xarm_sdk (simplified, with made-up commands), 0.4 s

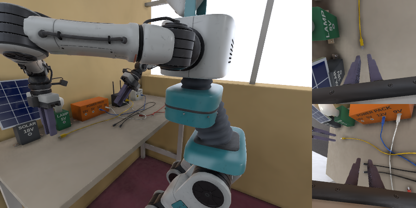R 464 11 110, 17 64 -75, 0 -76 -65, 21. L 548 326 51, 0 0 -100, -100 -9 0, 21. Base. Camera -94 585 352, 46 -84 -30, -87 -48 2
right.set_servo_cartesian([463.8, 10.9, 109.7, -138.8, -7.5, -6.7])
right.set_gripper_position(143)
left.set_servo_cartesian([547.8, 326.1, 51.4, 179.8, 0.1, -85.0])
left.set_gripper_position(137)
base.move(0.0, 0.0, 0.0)

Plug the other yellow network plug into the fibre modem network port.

right.set_servo_cartesian([452.2, 34.5, 112.7, -134.9, -7.1, -7.3])
left.set_servo_cartesian([547.7, 325.9, 51.5, 179.9, 0.1, -84.9])
